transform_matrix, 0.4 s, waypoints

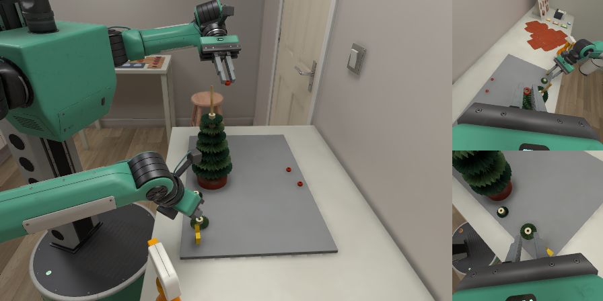R 600 -209 84, 14 51 -85, 97 -26 0, 26. L 598 55 333, 47 -60 -65, -78 -62 0, 16. Base. Camera 829 -668 591, -25 80 -55, 95 32 2
right matrix: 0.218 0.966 0.137 0.600 0.820 -0.257 0.512 -0.209 0.530 0.000 -0.848 0.084; gripper: 0.026
left matrix: 0.405 -0.782 0.474 0.598 -0.507 -0.623 -0.596 0.055 0.761 0.001 -0.649 0.333; gripper: 0.016
base: 0.000 0.000 0.000

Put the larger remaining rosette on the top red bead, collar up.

right matrix: 0.218 0.966 0.136 0.600 0.819 -0.257 0.513 -0.209 0.530 0.000 -0.848 0.084
left matrix: 0.377 -0.816 0.438 0.574 -0.525 -0.578 -0.625 0.006 0.763 0.005 -0.646 0.359; gripper: 0.015
